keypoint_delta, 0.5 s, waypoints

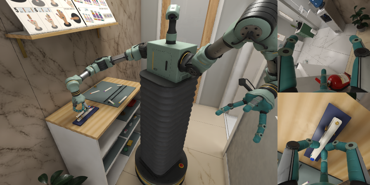R -435 672 867, 11 99 0, -91 10 39, 14, tips 0 -20 133, 10 7 130, -10 7 131. L 351 340 380, -78 41 -47, -37 30 88, 142, tips 0 82 147, 71 -41 147, -71 -41 147. Base. Camera 732, -1 51 86, 100 1 0

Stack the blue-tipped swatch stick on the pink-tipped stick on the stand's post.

R500526499488501507512499497t500504498i499498499m501498499 L500500500 B500500500
